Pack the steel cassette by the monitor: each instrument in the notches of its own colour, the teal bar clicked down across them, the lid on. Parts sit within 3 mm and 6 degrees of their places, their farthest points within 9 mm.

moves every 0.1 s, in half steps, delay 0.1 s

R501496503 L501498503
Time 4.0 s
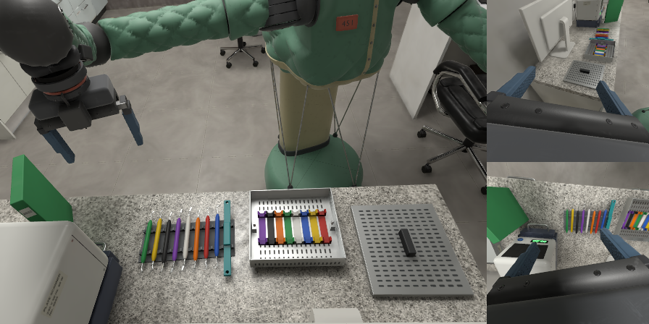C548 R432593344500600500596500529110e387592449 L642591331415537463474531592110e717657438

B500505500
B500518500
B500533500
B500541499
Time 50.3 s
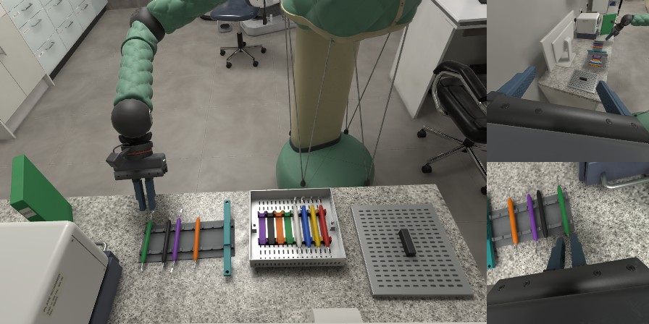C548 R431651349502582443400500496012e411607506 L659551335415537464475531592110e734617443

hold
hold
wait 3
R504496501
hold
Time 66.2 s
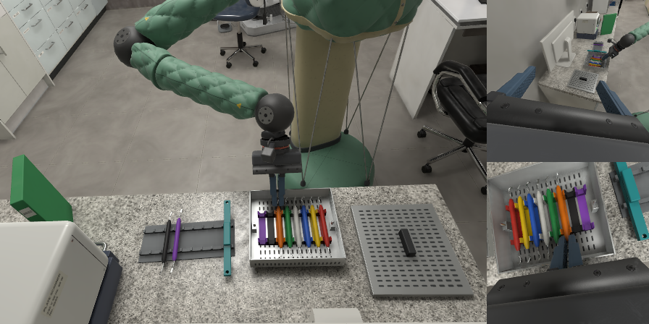C548 R509654352500583444400500501005e412602462 L659551335415537464475531592110e734617443

R480450504e488468498
R459450503500498500506e481464519
R433464505e490510560
R413484507500498500500e501542587
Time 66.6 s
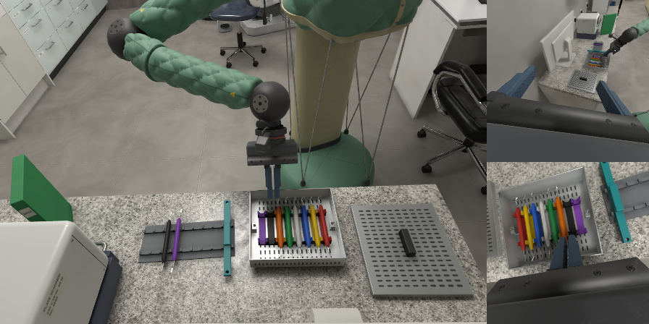C548 R504645352500583444400500500006e409598469 L659551335415537464475531592110e734617443

R396496508e501536591
R389496505499498502500e499518584
R386498506e499510578
R387496504497498501500
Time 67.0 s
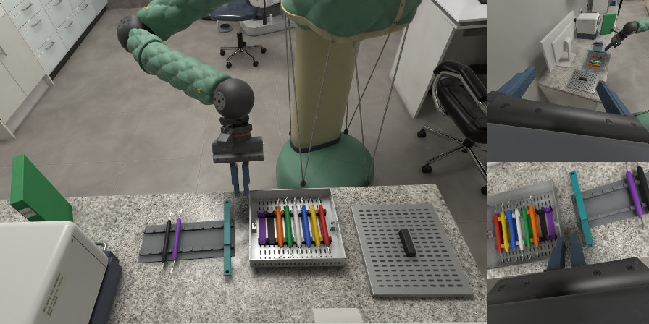C548 R483644353501583444400500498011e409604489 L659551336415537463474531592110e734617443

R386498506
R388498507500498500500
R387500504
R392504500500498500500e503500530
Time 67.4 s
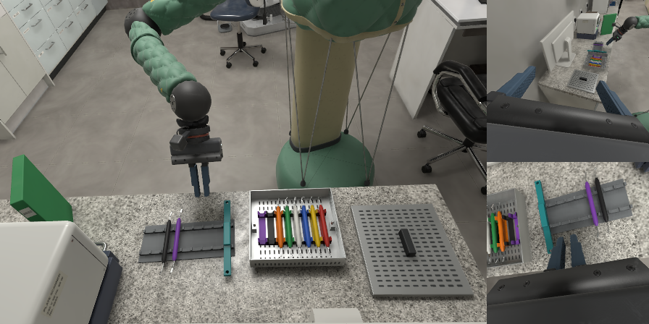C548 R459644354502583444400501497011e410604503 L659551335415537464475531592110e734617443

R415516490
R445528482
R471528480499500502500e491486476
R490518486e487476475
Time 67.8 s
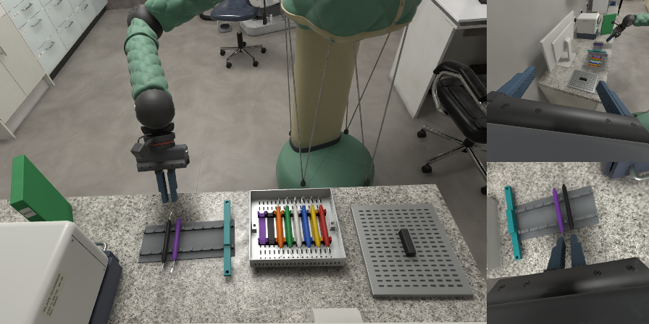C548 R443649351503583444400501496011e410604504 L659551335415537464475531592110e734617443

R499508496e490478480
Re494488485
hold
hold
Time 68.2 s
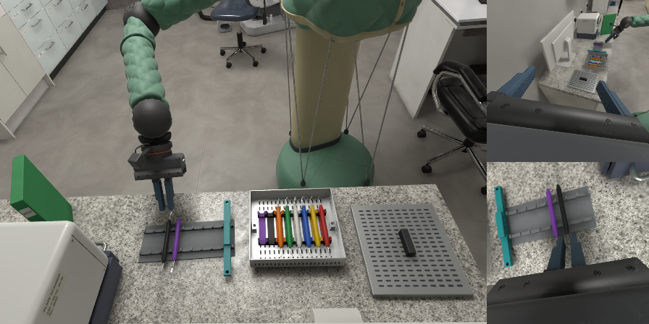C548 R443651350503582444400500496011e409601503 L659551335415537464475531592110e734617443

hold
hold
R502496501
hold
R504494501
